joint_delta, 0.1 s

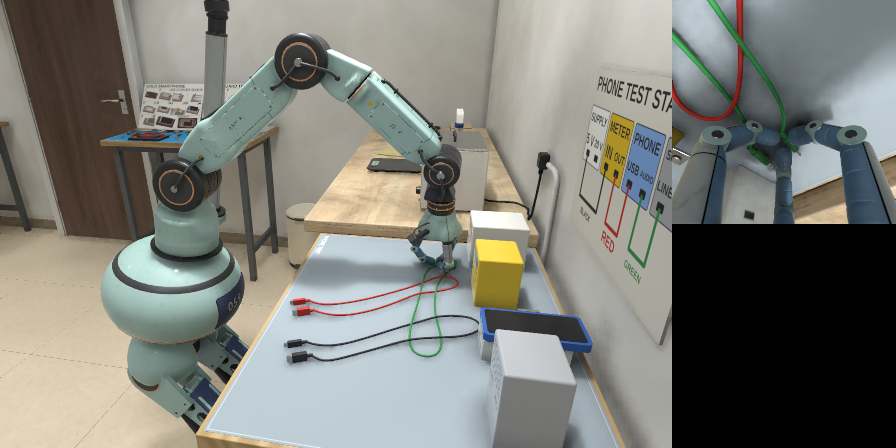R joints -4 33 90 12 46 -118, 528 85 2, 2 17 -99, -41 90 15, 13, tips 0 -14 133, 13 7 133, -13 7 133. Torso joints 214. Base. Camera 510 -870 489, -21 90 -38, 97 22 -2

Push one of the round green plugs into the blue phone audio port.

R500501500502500498493t500503500i497499500m503499500
